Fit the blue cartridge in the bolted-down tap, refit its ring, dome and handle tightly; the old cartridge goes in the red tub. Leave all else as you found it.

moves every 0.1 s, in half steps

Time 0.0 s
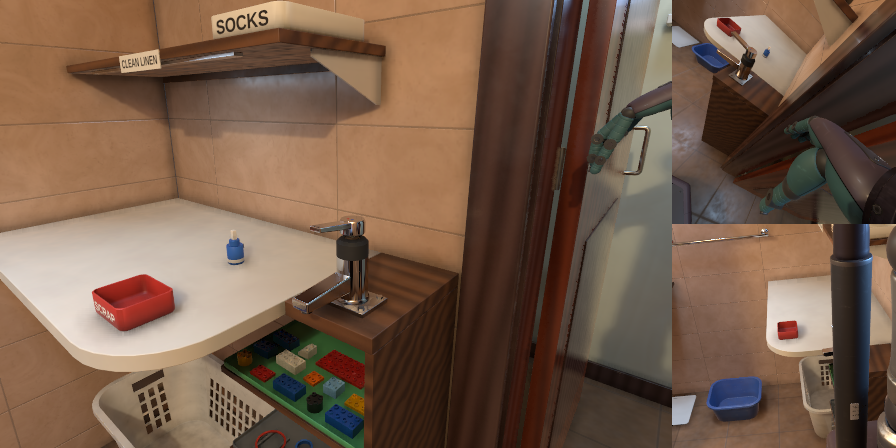C516 R608523392500600500423500564096t515488623i521606624m504606625r487607622l472604602e618430301

hold
B501501499
B502505496
R500500500 B504511493
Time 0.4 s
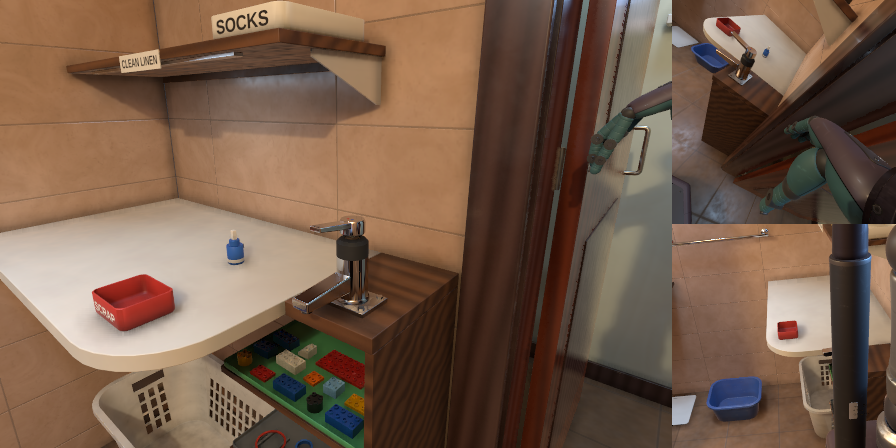C516 R608523392500600500424500565096t515488623i521606624m504606625r487607622l472604602e617430301

B507517489
B509523485
B511528481
B513533477
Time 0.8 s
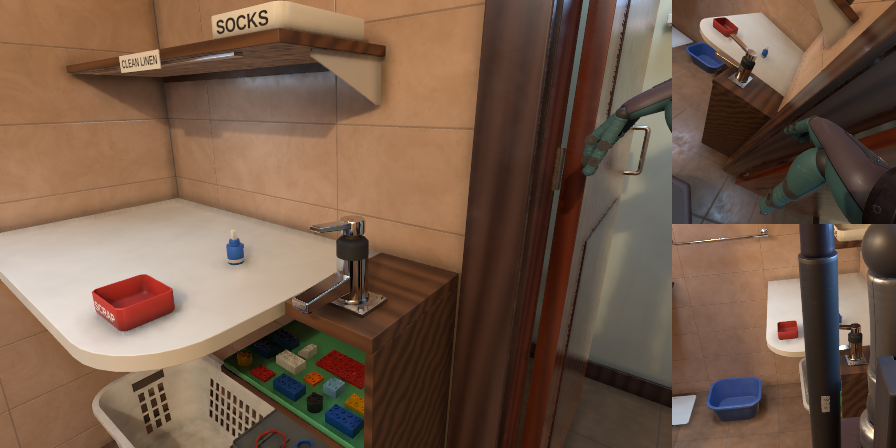C516 R602523388500600500427500568096t515488623i521606624m504606625r487607622l472604602e609430297

B516537474
B518542471
B520546468
B521551465
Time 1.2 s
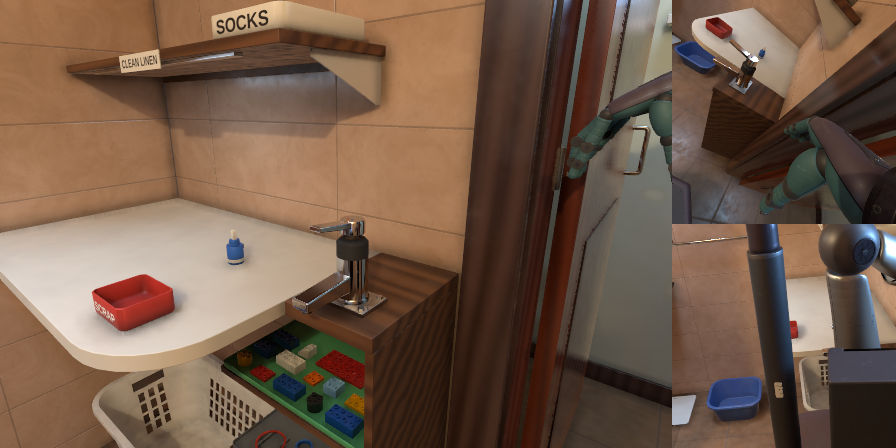C516 R592523381500600500433500574096t515488623i521606624m504606625r487607622l472604602e591430291

B523554462
B525558460
B527560458
B528563456
